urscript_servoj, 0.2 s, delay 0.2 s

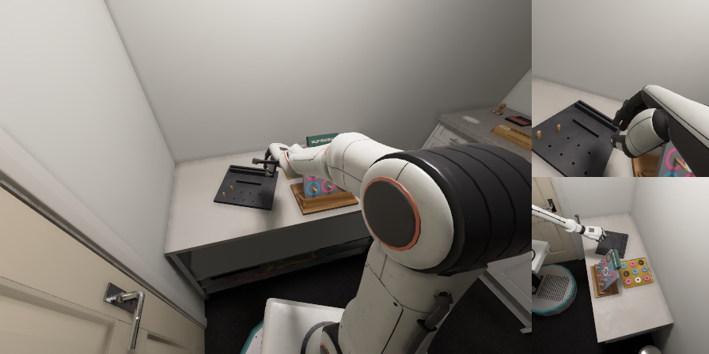R joints -19 9 121 -33 -2 51, 651 242 222, 20 27 -94, 97 9 23, 16, tips 21 48 176, 34 85 178, 9 85 178, -14 57 94, -30 56 84. Torso joints 529. Base. Head 8 45. Camera 23 169 799, 71 9 -70, 13 -99 0
servoj([-0.3240, 0.1544, 2.1049, -0.5764, -0.0410, 0.8966])
rq_move(225)
set_thumb([0.021, 0.048, 0.176])
set_index([0.034, 0.085, 0.178])
set_middle([0.009, 0.085, 0.178])
set_ring([-0.014, 0.057, 0.094])
set_little([-0.030, 0.056, 0.084])
set_torso([0.529])
set_base([0.000, 0.000, 0.0000])
set_head([0.1346, 0.7771])

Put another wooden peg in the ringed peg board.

servoj([-0.4355, 0.2745, 1.9561, -0.6911, 0.1399, 0.9430])
set_index([0.034, 0.086, 0.178])
set_middle([0.009, 0.085, 0.177])
set_little([-0.031, 0.056, 0.084])
set_base([0.000, 0.000, 0.0001])
